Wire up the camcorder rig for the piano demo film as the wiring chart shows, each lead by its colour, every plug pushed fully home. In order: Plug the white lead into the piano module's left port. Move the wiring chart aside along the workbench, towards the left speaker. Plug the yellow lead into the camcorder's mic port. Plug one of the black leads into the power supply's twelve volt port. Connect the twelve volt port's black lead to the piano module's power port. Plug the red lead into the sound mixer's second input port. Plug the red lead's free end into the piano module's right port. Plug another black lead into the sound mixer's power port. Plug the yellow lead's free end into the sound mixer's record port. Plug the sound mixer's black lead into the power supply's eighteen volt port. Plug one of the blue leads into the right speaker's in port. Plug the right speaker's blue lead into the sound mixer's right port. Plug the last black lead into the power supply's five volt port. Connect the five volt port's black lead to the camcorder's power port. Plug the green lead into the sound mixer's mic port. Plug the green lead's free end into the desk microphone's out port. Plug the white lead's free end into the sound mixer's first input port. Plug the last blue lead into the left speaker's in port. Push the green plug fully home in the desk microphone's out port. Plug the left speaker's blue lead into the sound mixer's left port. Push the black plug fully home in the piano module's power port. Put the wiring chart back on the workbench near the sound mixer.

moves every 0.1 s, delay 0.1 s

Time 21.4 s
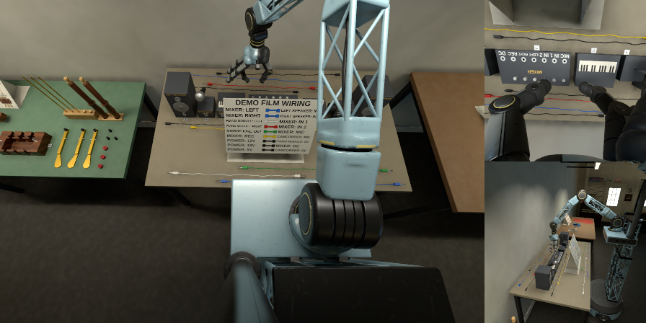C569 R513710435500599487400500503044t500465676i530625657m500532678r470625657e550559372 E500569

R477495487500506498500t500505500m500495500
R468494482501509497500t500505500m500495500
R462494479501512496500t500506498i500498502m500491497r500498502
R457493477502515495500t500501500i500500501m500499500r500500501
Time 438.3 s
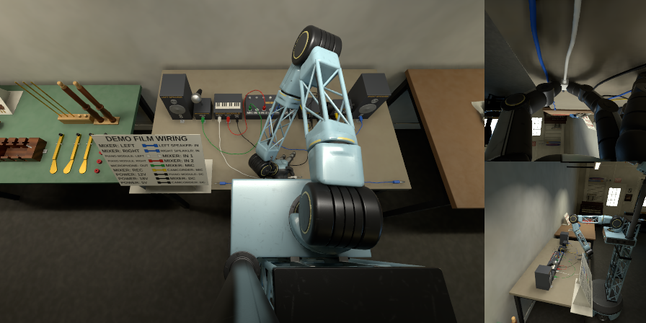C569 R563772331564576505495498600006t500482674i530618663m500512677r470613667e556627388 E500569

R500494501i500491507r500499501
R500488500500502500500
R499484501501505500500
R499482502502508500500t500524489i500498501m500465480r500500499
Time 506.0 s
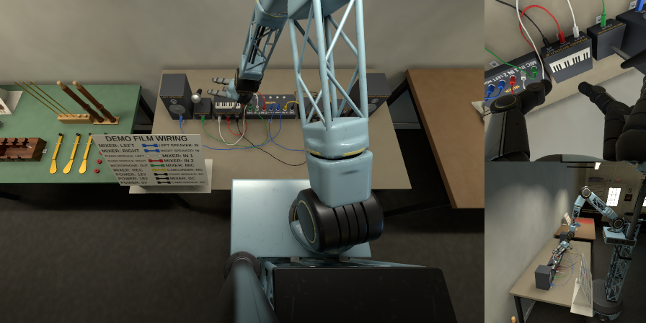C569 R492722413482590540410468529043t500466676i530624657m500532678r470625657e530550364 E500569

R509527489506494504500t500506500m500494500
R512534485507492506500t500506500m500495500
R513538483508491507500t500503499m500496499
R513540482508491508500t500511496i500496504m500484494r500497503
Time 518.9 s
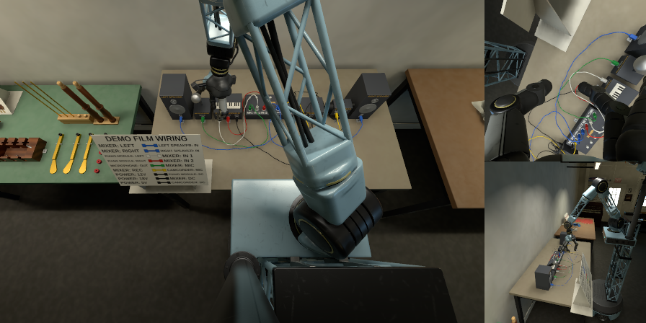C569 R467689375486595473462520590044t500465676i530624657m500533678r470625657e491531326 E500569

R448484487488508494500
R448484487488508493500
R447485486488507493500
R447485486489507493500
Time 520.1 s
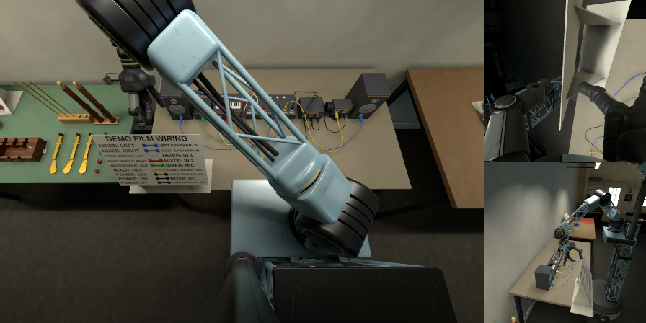C569 R407675356500579439500561579044t500465676i530624657m500533678r470625657e463554323 E500569

R497502497
hold
hold
hold
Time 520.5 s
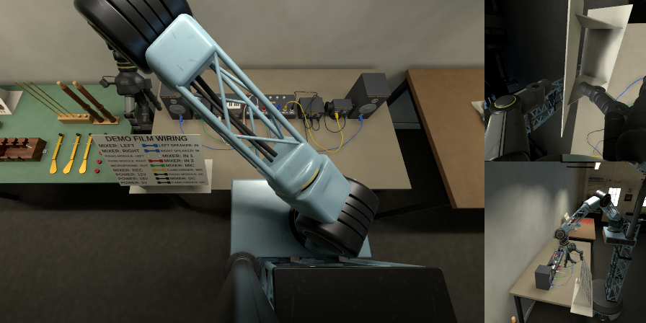C569 R406676355500579439500561579044t500465676i530624657m500533678r470625657e463554322 E500569

hold
hold
R500505497t500504500m500496500
R501510493t500505500m500495500
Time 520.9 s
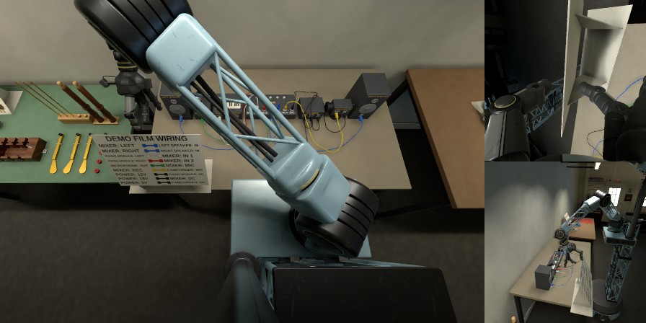C569 R406677355499579439500561579043t500466676i530624657m500532678r470625657e463554322 E500569

R501517489t500505500m500495500e493506496
R500521487t500501500m500498500
R500524486t500507498i500497502m500490497r500497503
R501523486t500502500i500500499m500499500r500500501
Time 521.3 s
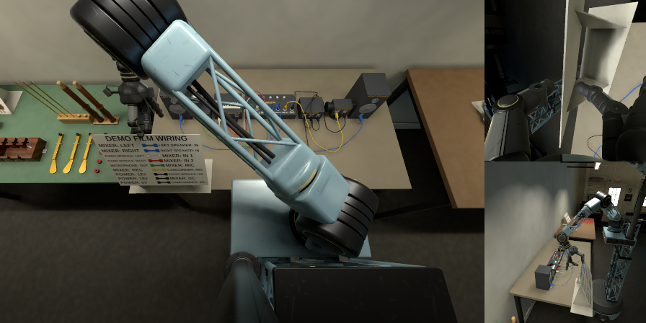C569 R406684350500579438500562579035t500470676i530624657m500528678r470625657e461556321 E500569

R501518489t500504499i500501500m500495499
R500512492t500508498i500496503m500488497r500497503
R500507495t500500501i500501499m500502501r500500499
hold
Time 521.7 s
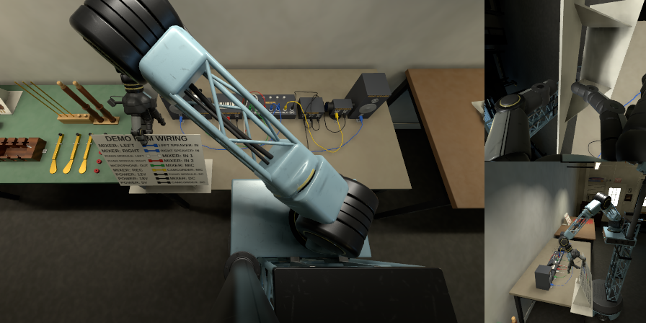C569 R406691346500579438500562579018t500476675i530621659m500518676r470622660e459558321 E500569

Rm500508502
Rt500501501i500502499m500499501
Rt500505500m500496500
Rt500506500m500495500r500501500
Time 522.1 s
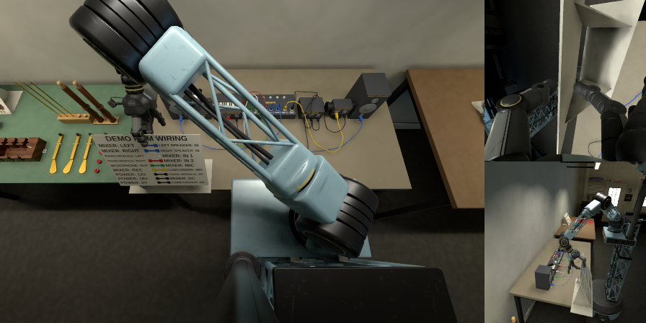C569 R406691346499579439500561579024t500475676i530625656m500523678r470624657e459558321 E500569

Rt500506500m500495500
Rt500506500m500495500
Rt500506500m500495500
Rt500506500m500495500
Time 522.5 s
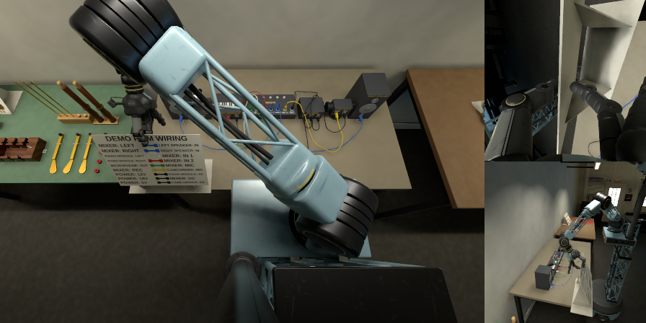C569 R406691346499579439500561579011t500482676i530625657m500517678r470625657e459558321 E500569

Rt500506500m500495500
Rt500501500m500495500
Rm500495500
Rm500495500
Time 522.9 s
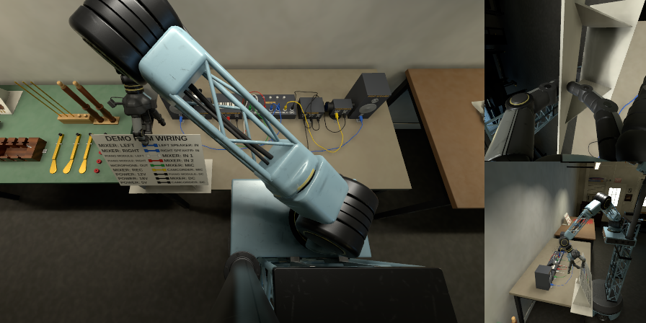C569 R406691346499579439500561579004t500485677i530625657m500512678r470625657e458558321 E500569

Rt500505498m500496498
Rt500515494i500497503m500482491r500497503
Rt500526487i500494506m500468480r500493506
Rt500530483i500492507m500460472r500492507
Ri500491507r500492506
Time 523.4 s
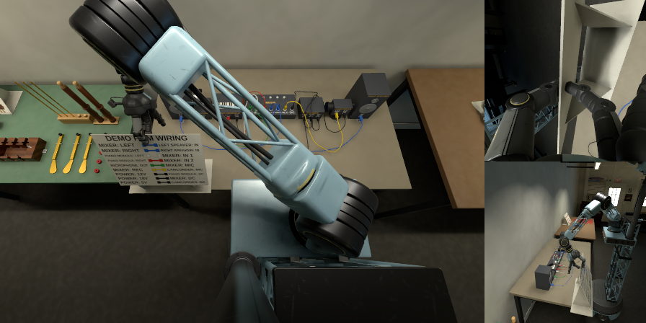C569 R406691346499579439500561579000t500487675i530621660m500508677r470621661e459558321 E500569

R500497500t500529484i500491507m500460473r500492506
R500493500i500493505r500492506
R501488500i500494504r500492505
R503485500
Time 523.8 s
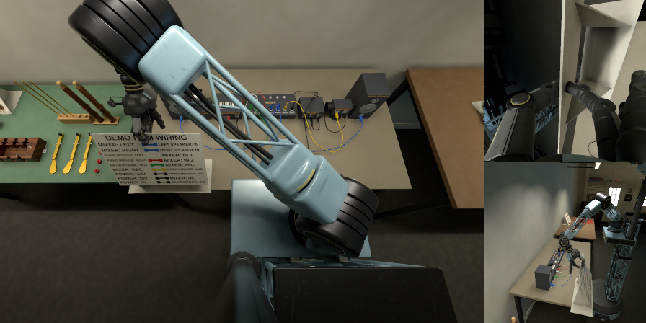C569 R406690346500579439500561579000t500488675i530612668m500508677r470612667e459558320 E500569

R505482501i500496502r500496502
R509481501499500499500i500496502r500494503
R513483502i500495503r500493504e506488496
R516486502i500494503r500493503
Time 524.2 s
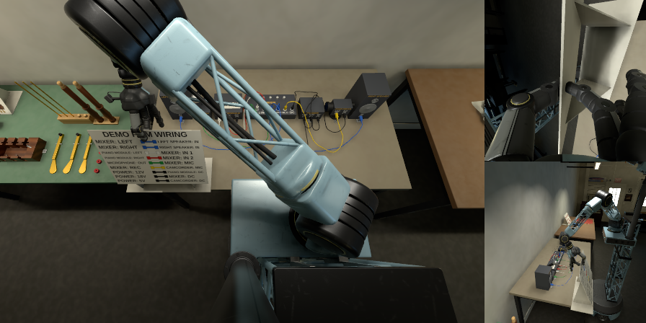C569 R408683346500579439500561579000t500488675i530605671m500508677r470605672e462553319 E500569

R516488502
R514490502r500496502
R510492502i500497501r500497501
R507495501
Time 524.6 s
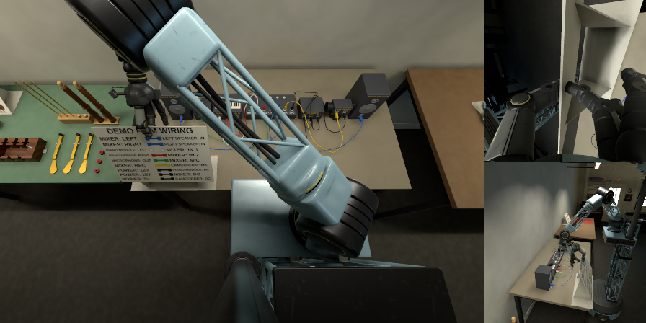C569 R414679347500579439500561579000t500488675i530599675m500508677r470597675e465548318 E500569

Ri500496501
hold
hold
R504499500
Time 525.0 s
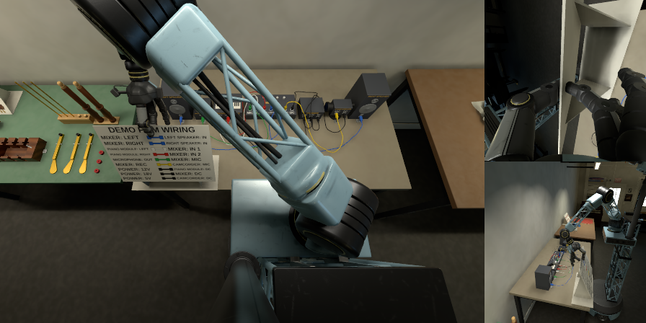C569 R416678347500579439500561579000t500488675i530594676m500508677r470595676e466547318 E500569

R509498500
R516498501
R521498502
R528499502
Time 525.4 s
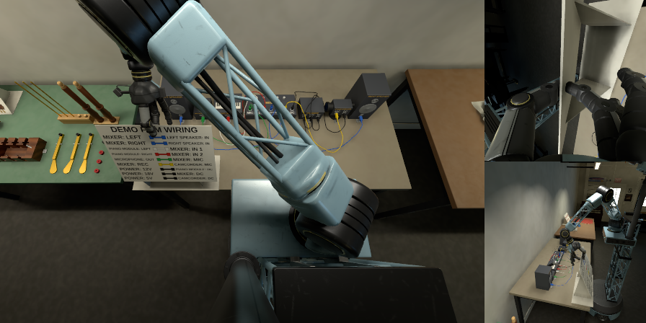C569 R419678347500579439500561579000t500488675i530594676m500508677r470595676e467545318 E500569

R533498503e511490500
R538497503e513489500
R542497502e515488502
R544497503e516487503
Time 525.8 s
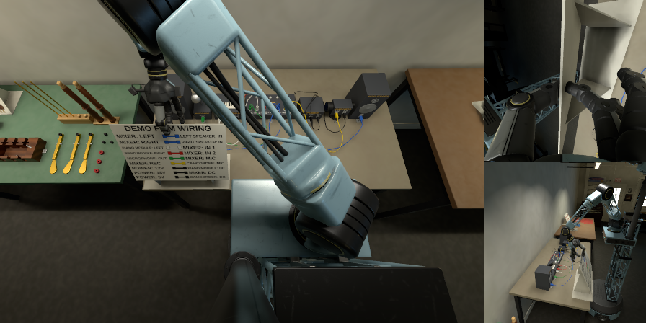C569 R435677348499579439500561579000t500488675i530594676m500508677r470595676e474539319 E500569

R544498504e515489504
R543498504e515490504
R544498504e515491505
R544498504e515491505
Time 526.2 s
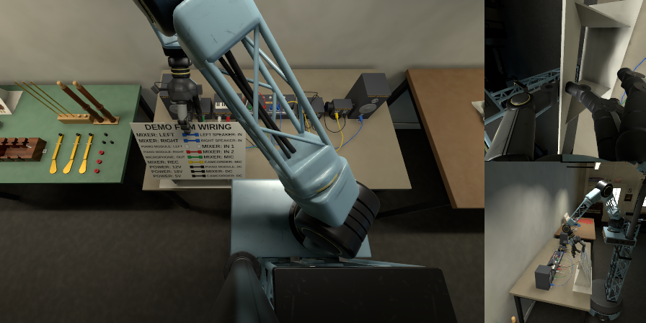C569 R454677349499579439500561579000t500488675i530594676m500508677r470595676e481534320 E500569

R544498504e515492506
R543499504e514494506
R543499505
R543499506
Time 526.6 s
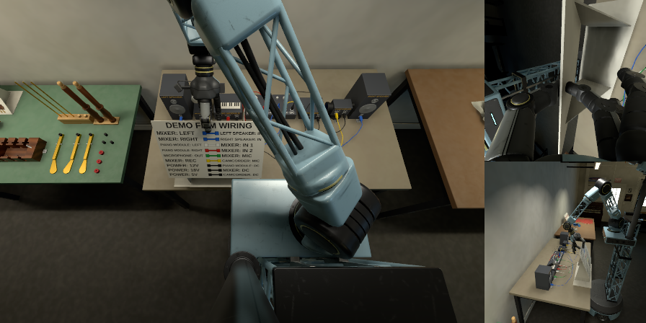C569 R470676351499579439500561579000t500488675i530594676m500508677r470595676e486532322 E500569

R544499506
R544499505
R543499505e512497507
R543499505e511499507
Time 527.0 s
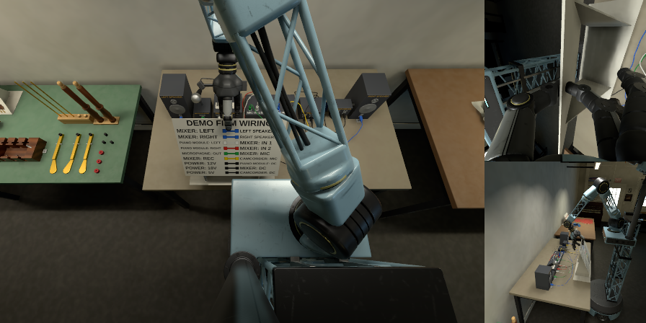C569 R489676353499579438500562579000t500488675i530594676m500508677r470595676e494529326 E500569

R543499506e512499509
R542500509
R539501512
R536503516
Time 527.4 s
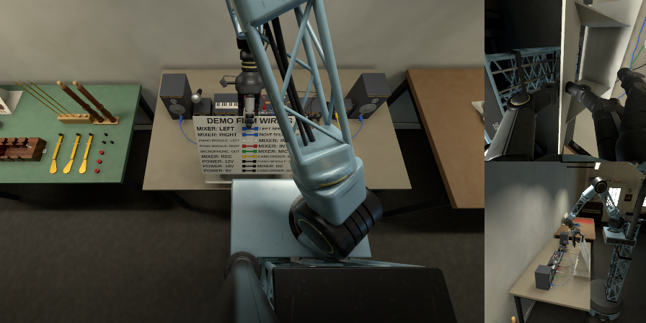C569 R507676356499579438500562579000t500488675i530594676m500508677r470595676e499529330 E500569

R533504520
R529505523
R524508525
R517510526e500518520
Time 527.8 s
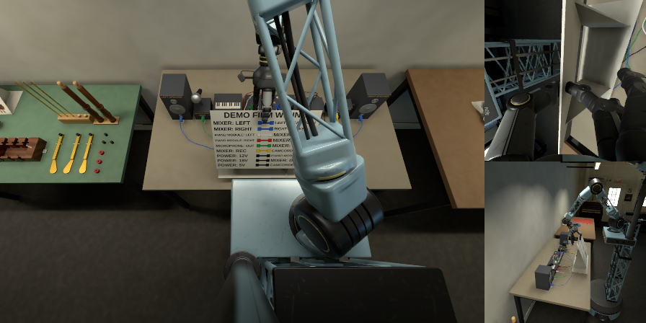C569 R522678364499579438500562579000t500488675i530594676m500508677r470595676e504532338 E500569

R512512525
R507513523
R505513520
R503513515
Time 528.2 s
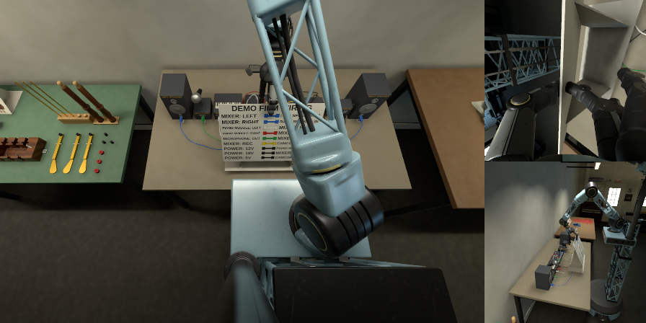C569 R528683375499579438500562579000t500488675i530594676m500508677r470595676e505540347 E500569

R501511512
R500508509
R500506506
R500504503
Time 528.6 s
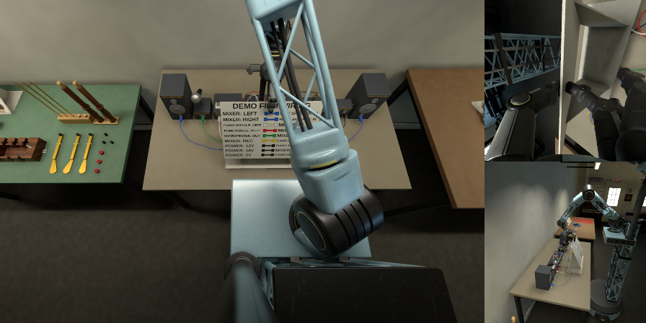C569 R528689380500578438500562578000t500488675i530594676m500508677r470595676e505547353 E500569

R500503502
hold
hold
hold
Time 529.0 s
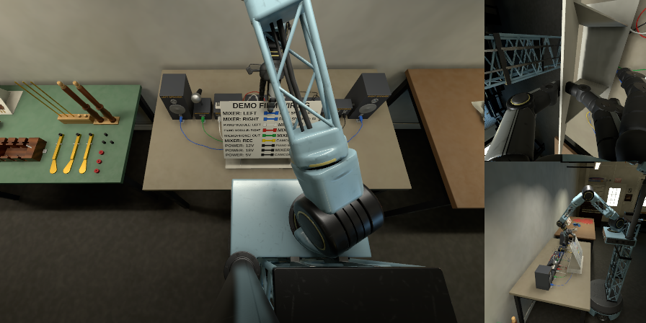C569 R528689382499579438500562579000t500488675i530594676m500508676r470595676e505547353 E500569

Rt500522489m500469482
R501503500t500508497m500489495
Rt500499500m500499500
Rm500501500
Rt500501499
R500501499t500501499m500502500
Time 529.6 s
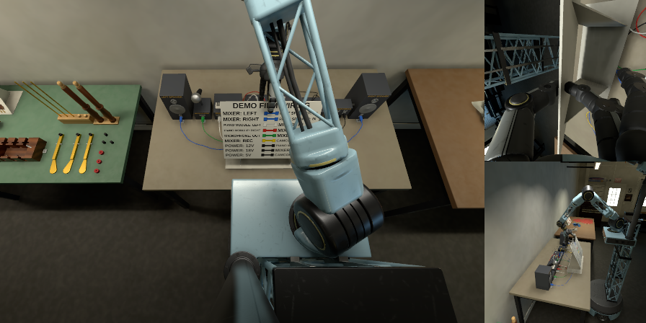C569 R528690381500579438500562579001t500484676i530594676m500509677r470595676e505547353 E500569

Rt500499499i500502499m500504500r500502499
Rt500494499i500511495m500509500r500511495
Rt500489500i500516491m500512501r500516491
Rt500485500i500520488m500513501r500516490
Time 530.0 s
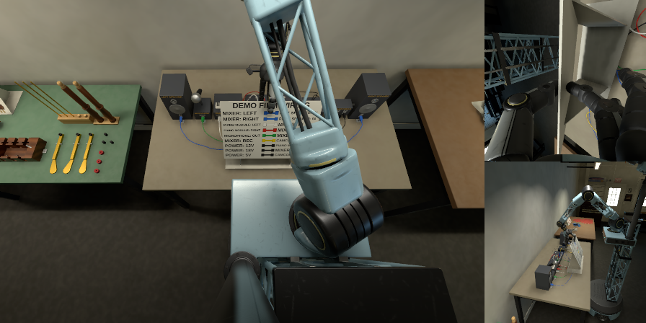C569 R528690381500579438500562579010t500481675i530601673m500515677r470601673e505547353 E500569

Rt500484499i500518488m500511501r500515490
Rt500488499i500513491r500511492
Rt500492499i500507494r500508494
Ri500503497r500507495
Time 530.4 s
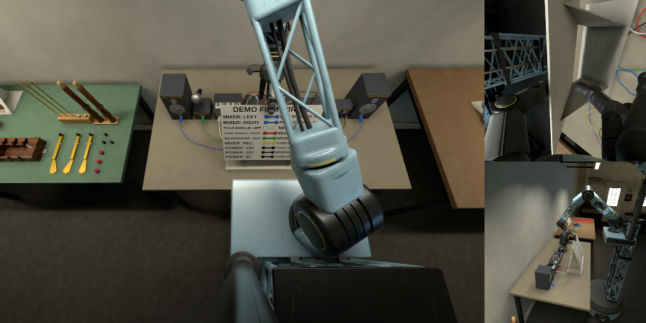C569 R528690381500579438500562579040t500464675i530623659m500527678r470619661e505547353 E500569

Rt500499500i500502498
Rt500502500
Rt500504501
Rt500506501i500504496
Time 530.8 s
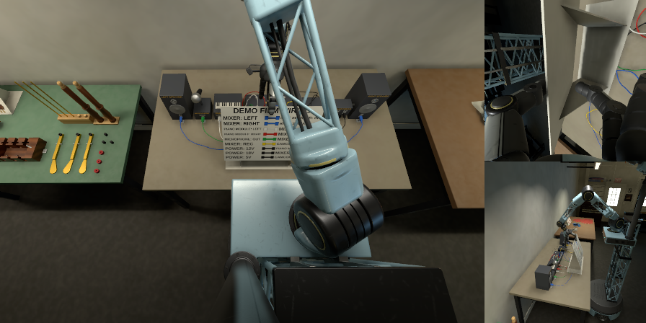C569 R528690381500579438500562579042t500462675i530622659m500528678r470625657e505547353 E500569

Rt500506501
Rt500506500
Rt500505500i500504496
Rt500504500
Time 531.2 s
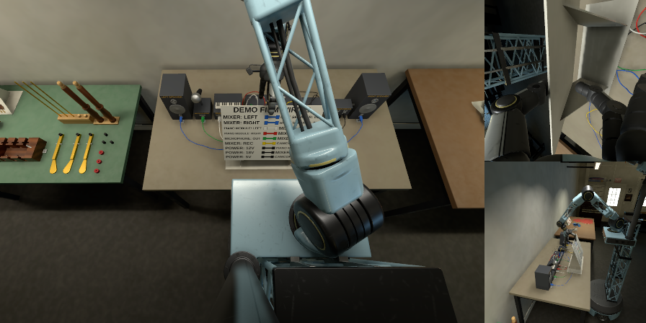C569 R528690381500578438500562578036t500468676i530622660m500528678r470625657e505547353 E500569

Rt500504500
R500497502
R500493503
R500487505
R501482507t500500499m500501500
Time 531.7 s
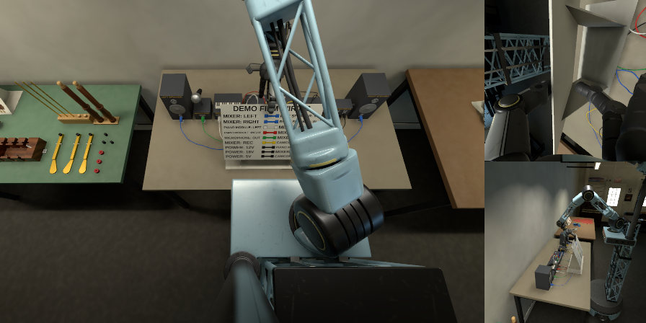C569 R528688382500578438500562578033t500471676i530622660m500528678r470625657e506546352 E500569

R501477510t500495499m500504500e501491493
R501475513501499500500t500491499m500507500e501492493
R500478516501496501500t500493500
R501484519502494502500m500503500
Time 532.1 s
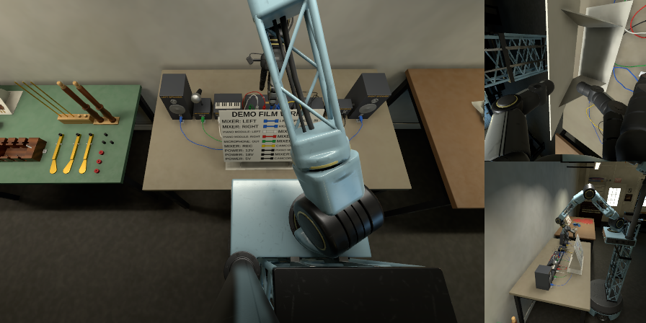C569 R528678387500579439499561579044t500466675i530622660m500533678r470625657e507542349 E500569

R503491523503491503500
R504497526504488504500
R504503529505485505500
R504506530505484505500
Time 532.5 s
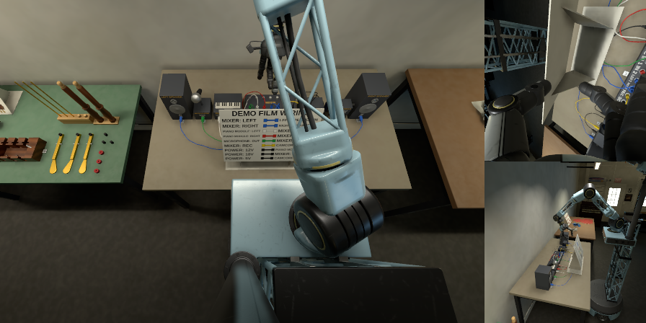C569 R530675398505582444484556581047t500464675i530622660m500534678r470625657e509543351 E500569

R504507529506484505500
R505508528506483506500e502505506
R504510523506483506500
R504513520507484505500
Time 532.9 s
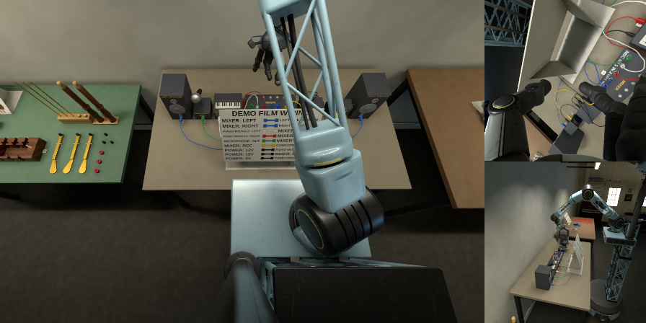C569 R532679410510587452459548578047t500464676i530622660m500534678r470625657e510546355 E500569

R504515515507484505500
R504516512506483506500
R503517509506483506500
R504518509507484505500
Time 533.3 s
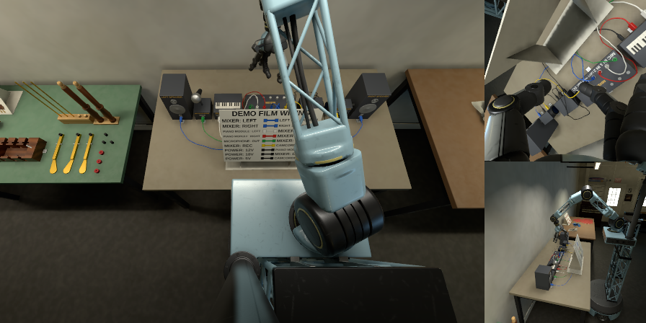C569 R533686417513592462437537568047t500464676i530622660m500534678r470625657e513547356 E500569

R504518509507484505500
R504518508507484506500
R503518508506484506500
R504518509506484505500
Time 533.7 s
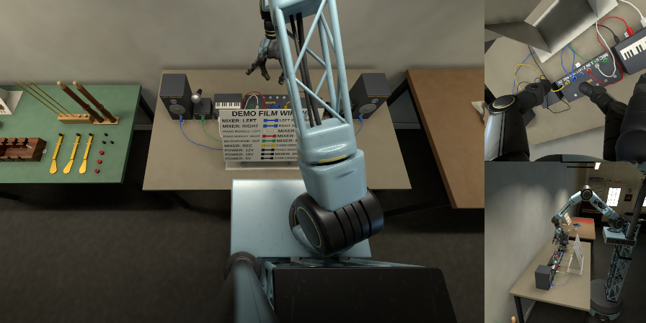C569 R535694421513596474419525554047t500464676i530622660m500534678r470624657e518546357 E500569

R504519508507484505500
R504521508507484506500
R504524506506484506500e515504507
R504528505506484506500e516507509
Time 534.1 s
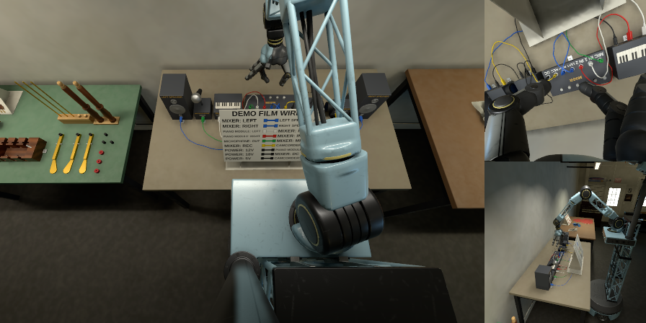C569 R536702425510598484408516536047t500464676i530622660m500534678r470624657e522547359 E500569

R502531504507484506500
R502532502506484506500
R503530500505486505500
R503526501505489504500
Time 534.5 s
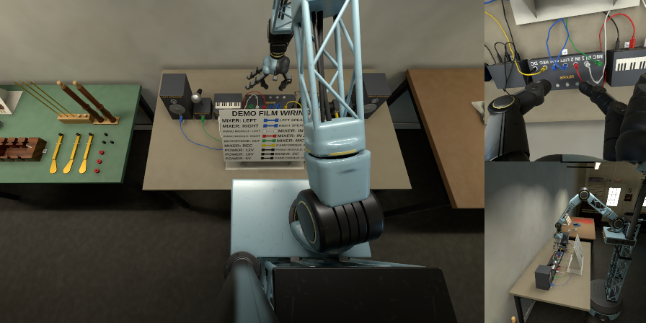C569 R537715426504600494401505514047t500464676i530622660m500534678r470624657e530551364 E500569

R501519500504492503500
R501511500502495502500
R500505500
hold
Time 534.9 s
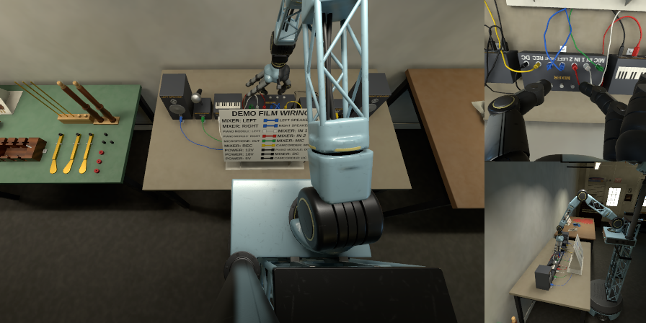C569 R538724427500600499400500500047t500464676i530622660m500534678r470624657e537555368 E500569

hold
hold
R500498499500501500500t500501500i500503497m500498499
R500496498499503500500t500504499i500501499m500493498r500499501
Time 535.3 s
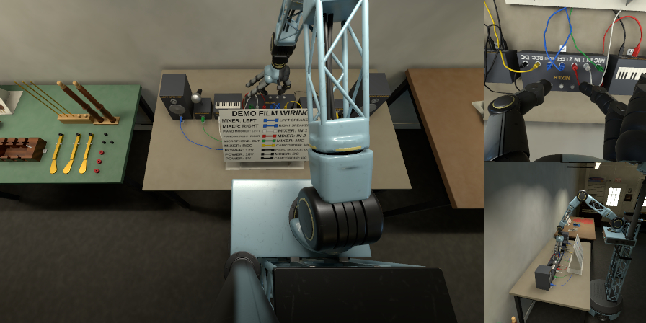C569 R537724427500600499400500501047t500464676i530622660m500534678r470624657e537555368 E500569

R499494497497507500500t500501500i500503497m500499500r500500499
R499493496496511500500t500504499i500502498m500495499r500499501
R498491494494514499500t500499501i500505496m500503501r500501498
R498490492493516499500t500499501
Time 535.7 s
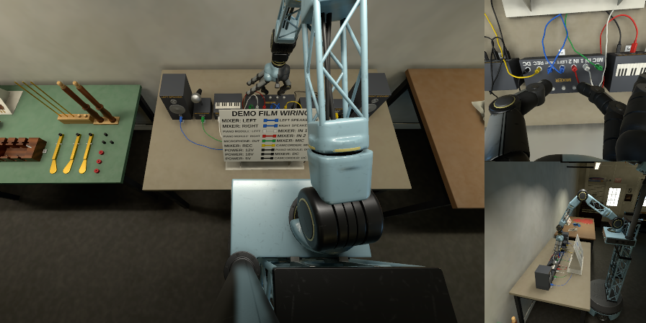C569 R537721425500600495401501513040t500466675i530620661m500530677r470622660e536554367 E500569

R497488491492517499500
R497487489492518498500r500505496
R497485488492517497500e483497495
R495484487492517497500
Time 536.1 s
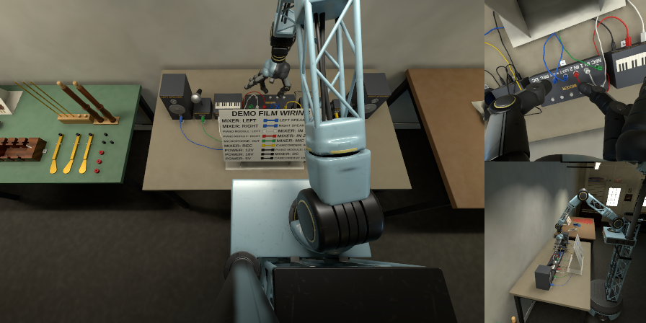C569 R536716420500599484408506538045t500465676i530625657m500533678r470621660e531553366 E500569

R496482486492517496500r500503497
R497481485492517496500
R496479484492517496500
R496477484492517495500r500503497
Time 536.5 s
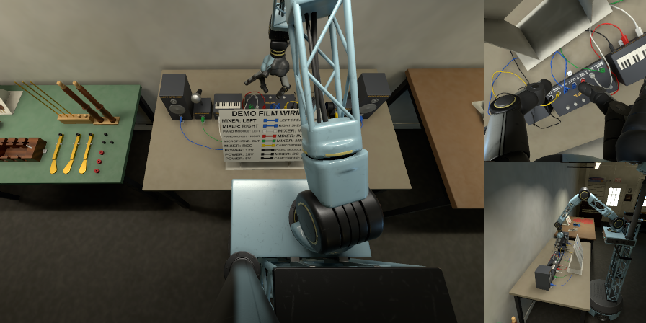C569 R534706413500596472423518562045t500465676i530625657m500533678r470622659e524549362 E500569

R496475483492516494500
R496474482492516494500
R496473481492516494500
R496472481491516493500e487492488
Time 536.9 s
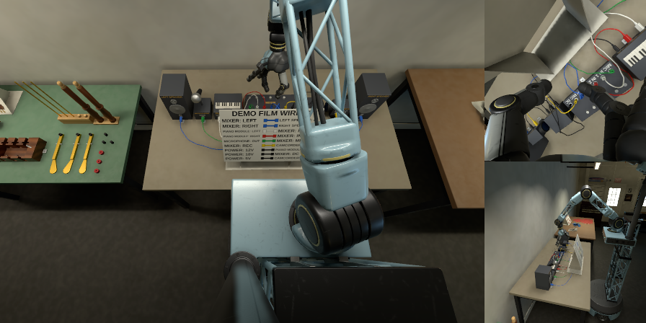C569 R532695405500592462443531576045t500465676i530625657m500533678r470622659e519544356 E500569

R495471480491516493500e486491487
R494470478491516492500
R496471476491515492500
R496472476492515492500
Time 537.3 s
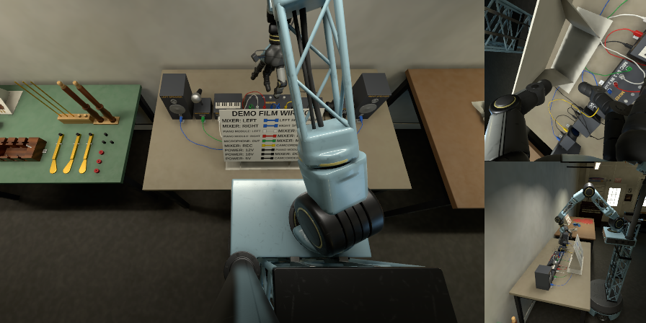C569 R530682396500587451467546582045t500465676i530625657m500533678r470622659e514539350 E500569

R496477476492515491500
R496482476492514491500
R497491478492512492500
R498497482493510493500
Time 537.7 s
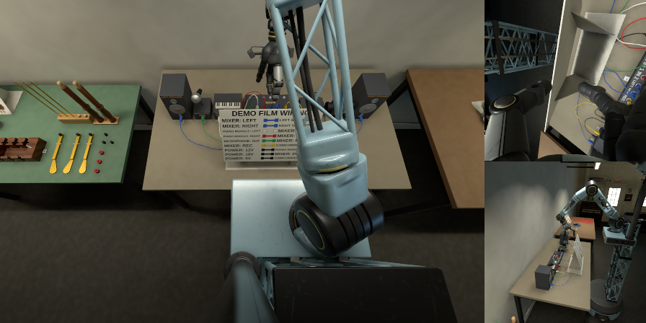C569 R528674385500582443491557582045t500465676i530625657m500533678r470622659e511536345 E500569

R499502487495507495500
R499503492497504497500
R499502496
R500501499
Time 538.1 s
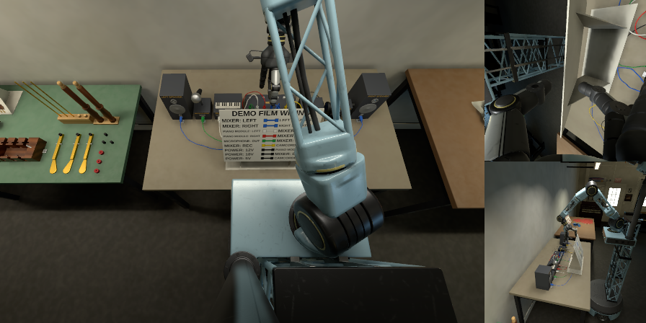C569 R528675381500579439500561579045t500465676i530625657m500533678r470622659e509537346 E500569

hold
hold
R500505497t500502500m500499500r500503498
R500510494t500505500m500495500
R500516490t500505500e493506503
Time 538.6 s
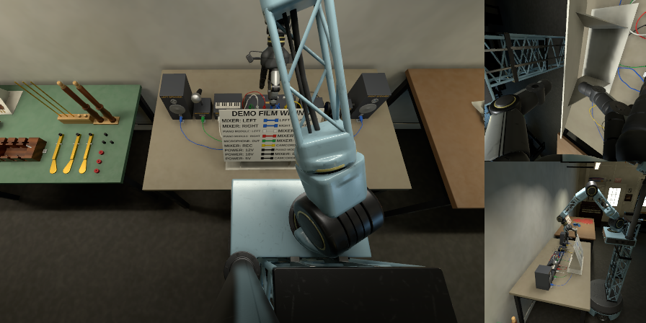C569 R528676380500579439500561579044t500465676i530625657m500533678r470623658e509538346 E500569

R501521487t500505500m500495500
R500523485t500503499i500499501m500497499
R500522485t500510497i500496503m500485496r500496504
R500518488t500502500i500499500m500498500r500501500
